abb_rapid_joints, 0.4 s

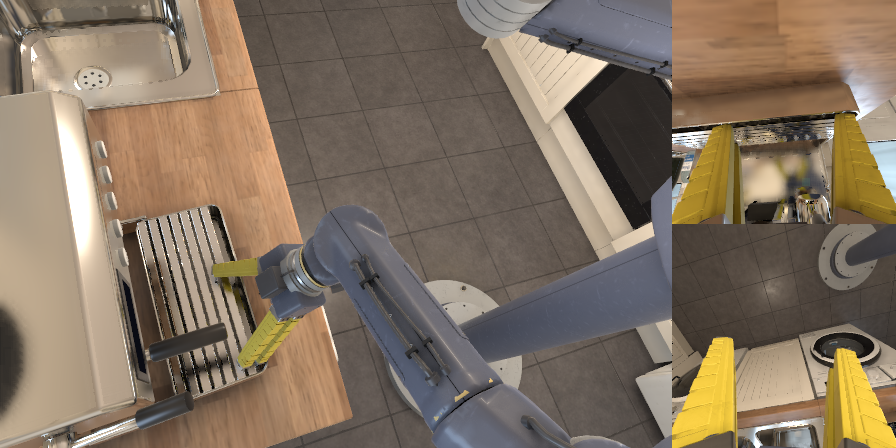R joints 92 -5 74 118 34 129 19, 375 -549 1144, 0 0 -100, 0 100 0, 110. L joints 94 18 -118 84 -149 82 -98, 777 148 963, 58 26 -77, -41 91 0, 110. Camera 741 292 1643, -14 -42 -90, -98 -6 18
T_ROB_R: MoveAbsJ [92.3,-4.9,74.4,118.0,34.1,128.9,19.2], vmax, fine, tool0;
T_ROB_R: g_MoveTo 110.1;
T_ROB_L: MoveAbsJ [94.3,18.2,-117.6,84.2,-149.2,82.0,-98.2], vmax, fine, tool0;
T_ROB_L: g_MoveTo 110.1;

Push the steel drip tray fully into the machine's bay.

T_ROB_L: MoveAbsJ [95.1,13.9,-117.6,84.2,-149.0,84.7,-96.5], vmax, fine, tool0;
